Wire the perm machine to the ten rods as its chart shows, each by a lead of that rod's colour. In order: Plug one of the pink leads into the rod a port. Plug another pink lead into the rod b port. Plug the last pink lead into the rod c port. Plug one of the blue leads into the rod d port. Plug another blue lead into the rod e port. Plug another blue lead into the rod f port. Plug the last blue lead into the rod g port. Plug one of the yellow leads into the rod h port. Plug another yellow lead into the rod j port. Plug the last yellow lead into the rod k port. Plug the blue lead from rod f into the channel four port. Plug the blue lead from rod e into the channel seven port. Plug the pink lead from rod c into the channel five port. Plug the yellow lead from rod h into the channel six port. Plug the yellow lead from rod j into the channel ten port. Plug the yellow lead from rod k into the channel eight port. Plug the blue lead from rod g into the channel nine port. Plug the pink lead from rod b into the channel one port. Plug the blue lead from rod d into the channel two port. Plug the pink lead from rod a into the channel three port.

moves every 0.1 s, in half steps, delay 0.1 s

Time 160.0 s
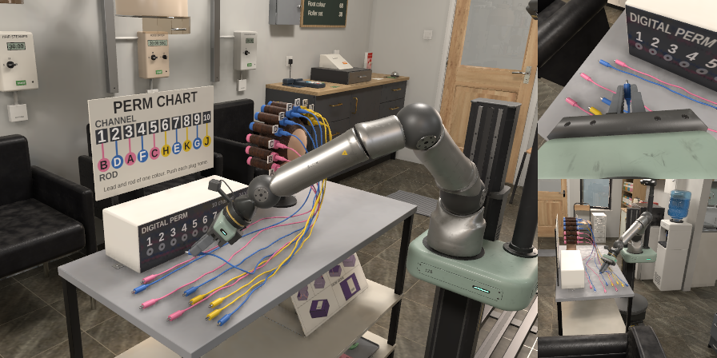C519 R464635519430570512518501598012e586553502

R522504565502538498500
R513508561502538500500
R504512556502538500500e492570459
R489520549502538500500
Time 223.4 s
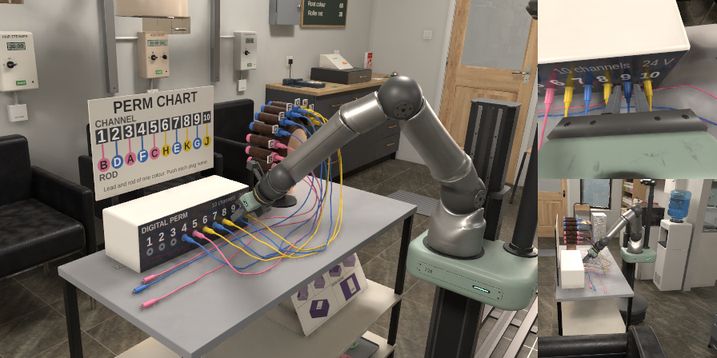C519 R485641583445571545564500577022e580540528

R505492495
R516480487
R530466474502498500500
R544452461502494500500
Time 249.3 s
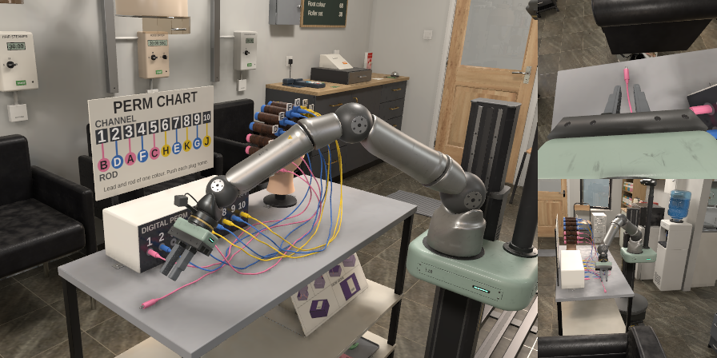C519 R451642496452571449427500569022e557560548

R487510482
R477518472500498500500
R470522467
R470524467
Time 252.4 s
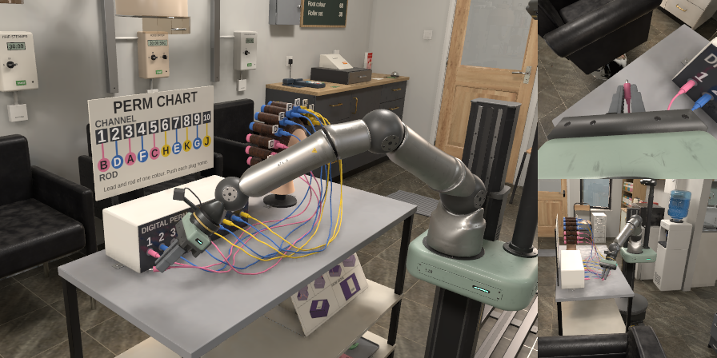C519 R448635498430570486480501598011e572556515

R532502555502538500500
R532502555502538500500
R534502555502538500500
R533502557502538500500
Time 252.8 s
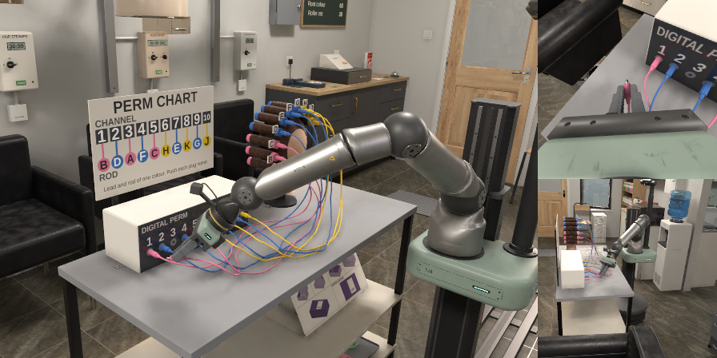C519 R455635510429570506509501600011e581558502

R532502555502538498500e527532450
R530504553500538498500e522538455
R520508551500538500500e510554457
R504514546502536500500
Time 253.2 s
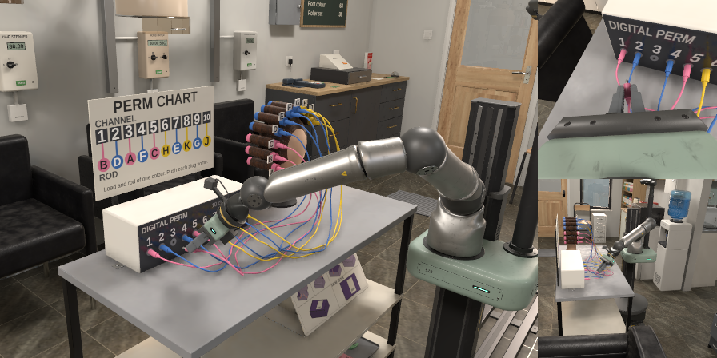C519 R462635522434571525537501593011e586567492

R487522541502534500500
R476526535502532500500
R476524525500526500500
R482516515500518500500
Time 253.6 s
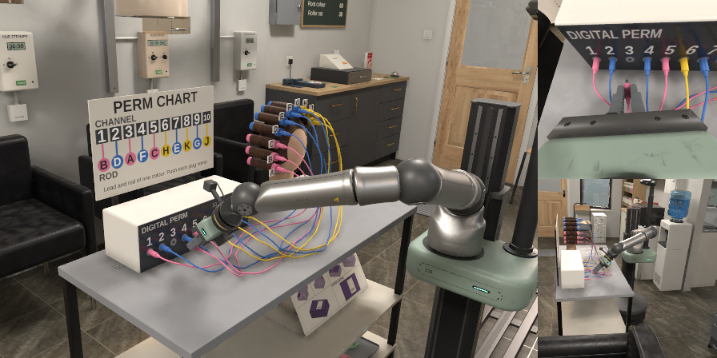C519 R459640531443570542559500581011e579583490

R492508510
R496504503500502500500
hold
hold
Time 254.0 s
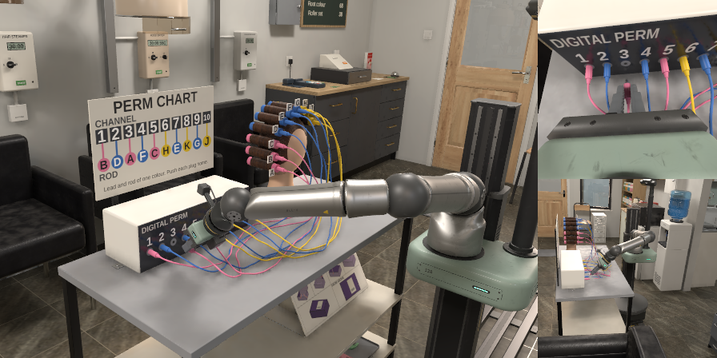C519 R457641532445570545564500577011e577586491

R490500510
R477500520
R472500523
R475498519500498498500
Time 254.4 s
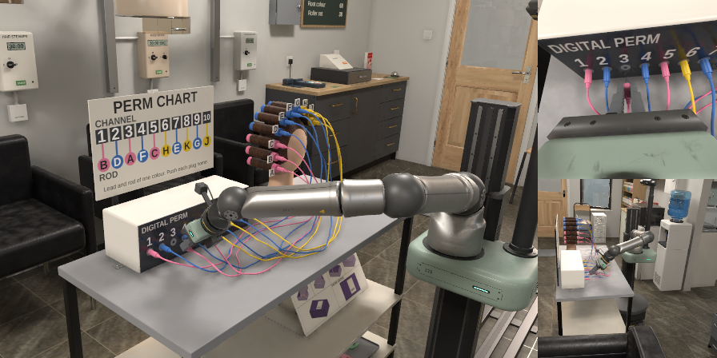C519 R454641535445571545564500577011e574587494

R481498516
R484500513500500500500
R488500510
R488500510
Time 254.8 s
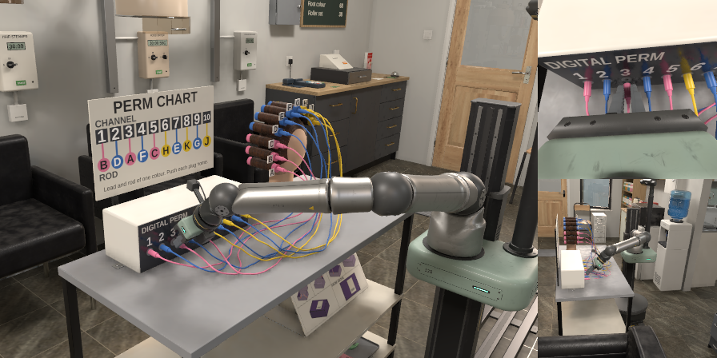C519 R450641538446571545564500577011e570588497

R484500513
R482502513
R484502513
hold
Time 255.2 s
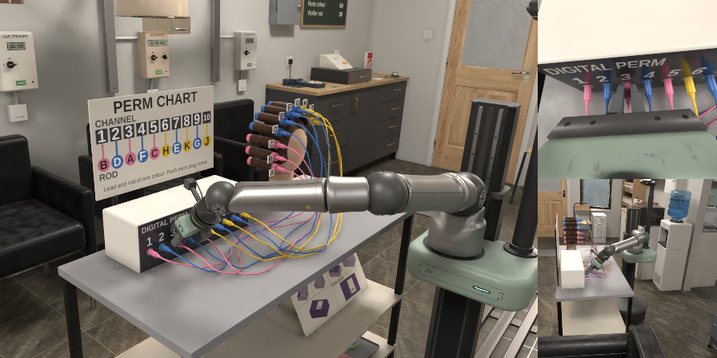C519 R448641540447572545564500577012e568588499

R496500503
R502500498
R504500497
hold
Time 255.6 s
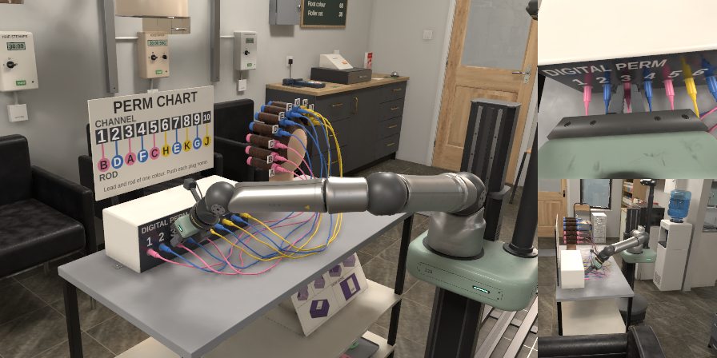C519 R448641540446571545564500577012e569588498

hold
R504500499500500500510
hold
hold
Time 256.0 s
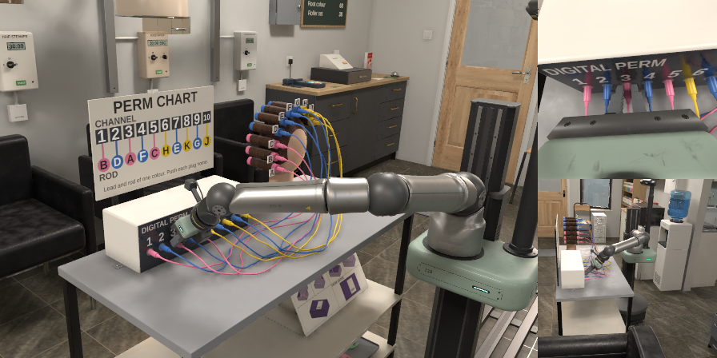C519 R449641539445571545563500577022e570588498

hold
R505492495
R516478487
R530462474
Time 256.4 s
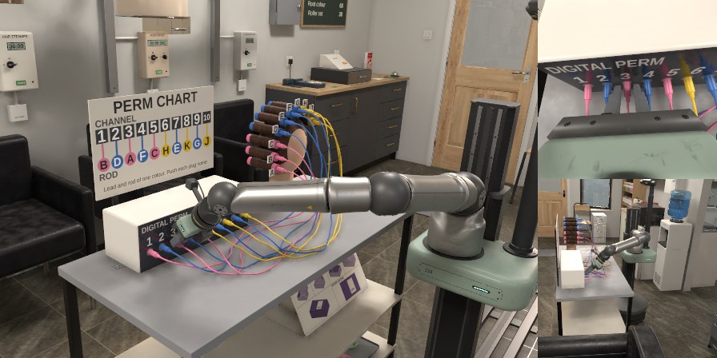C519 R451639538445571545564500577022e571586496

R546450461
R555440453500500500540
R556432453500500500540
R555426455502502500527e556454475
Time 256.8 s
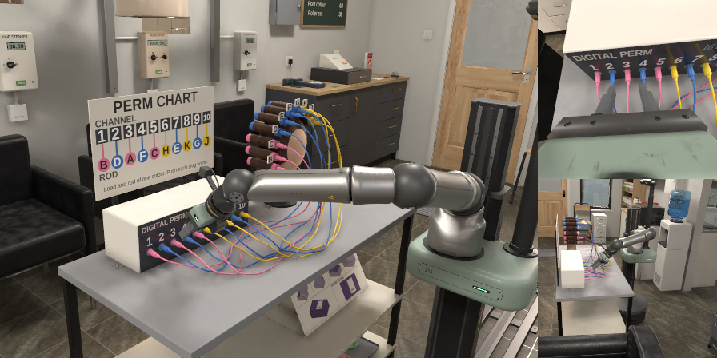C519 R462626529445571544563501578062e583578489

R549420458e552456482
R544416463500500498500e546460487
R543420466e543464490
R535434471e535472494
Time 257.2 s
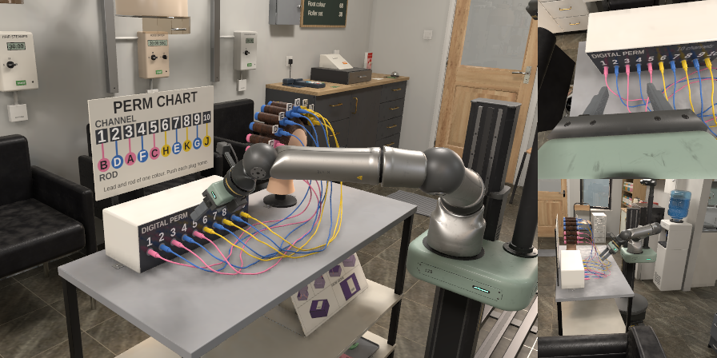C519 R472608520445571545563500577070e594568486

R525454479e523488494
R514472487e513500494
R505488495
hold
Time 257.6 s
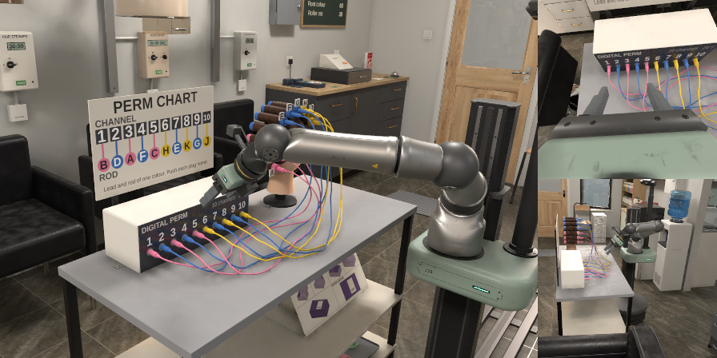C519 R476601517446571545563500577070e598567484

hold
hold
hold
hold
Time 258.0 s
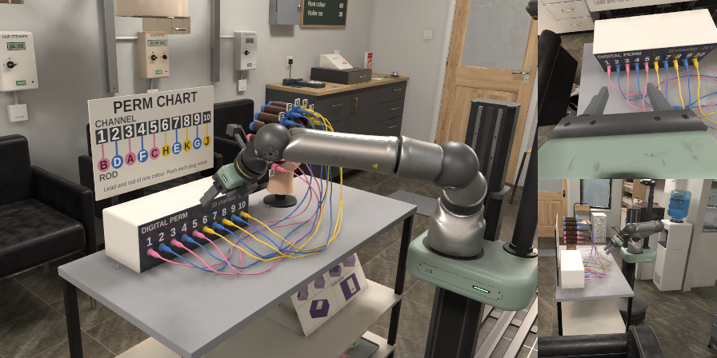C519 R476601517446571545564500577070e598567484

hold
hold
hold
hold
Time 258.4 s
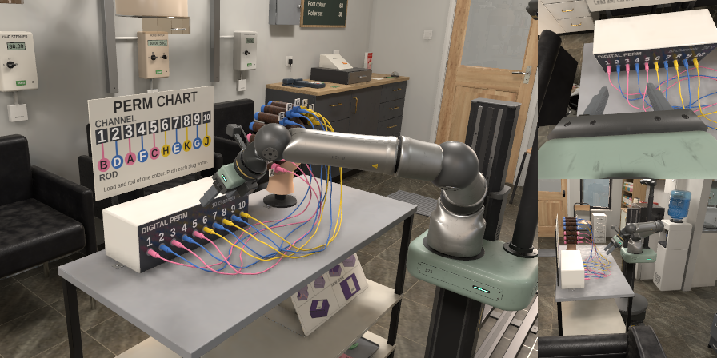C519 R476601517446571545564500577070e598567485

done
